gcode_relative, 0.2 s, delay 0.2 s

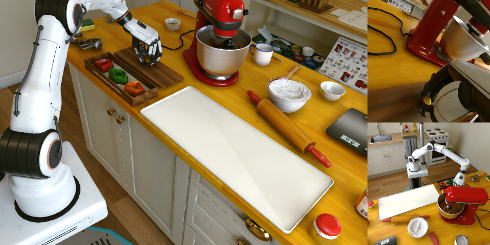R 633 432 949, -1 -1 -100, 79 -61 0, 14, tips 21 49 176, 34 85 178, 8 84 177, -14 57 86, -30 57 78. Base. Camera 39 -600 1649, 47 58 -67, 81 -58 6

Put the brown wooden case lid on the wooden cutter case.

G91 G1 X-1.3 Y-0.4 Z22.4 A0.0 B0.0 C0.0 S0.2
M100 (thumb) -0.1 -1.1 0.7
M100 (ring) -0.9 0.6 -1.5
M100 (little) -0.5 0.9 -2.0
